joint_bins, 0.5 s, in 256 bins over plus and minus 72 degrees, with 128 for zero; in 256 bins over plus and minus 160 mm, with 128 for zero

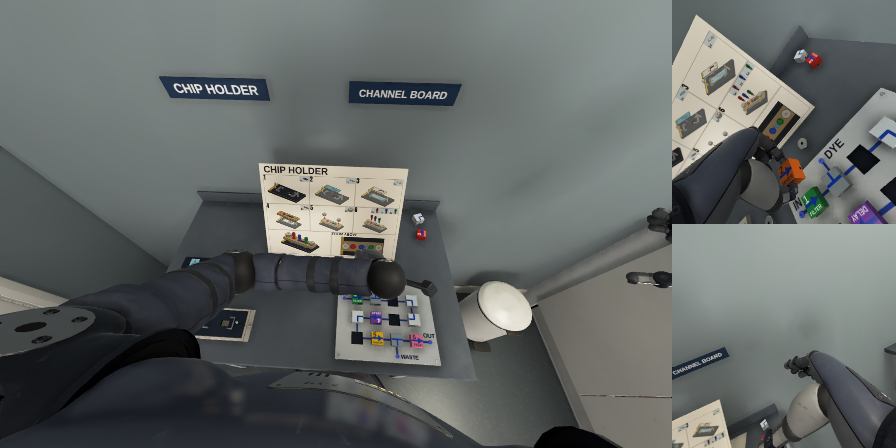R joints -2 25 63 133 83 -88 38, 378 -392 411, 51 72 -47, 86 -47 22, 96, tips 15 -12 123, 21 106 124, 4 106 125, -13 107 122, -28 104 102. L joints 38 10 -80 107 7 -109 76, 387 -14 83, -11 20 -97, -99 -4 10, 14, tips 15 -26 124, 15 -65 126, 7 -45 62, -10 -43 56, -22 -42 51. Torso joints 846. Base. Head 12 54. Camera 121 15 697, 57 12 -81, 21 -98 0

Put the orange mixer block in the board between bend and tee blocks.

128 128 128 128 128 128 128 255 128 128 128 128 128 128 128 128 128 128 128 128 128 128 128 130 102 118 99 133 128 149 0 128 128 128 128 128 128 128 128 128 128 128 128 128 128 128 129 128 128 128 128 128
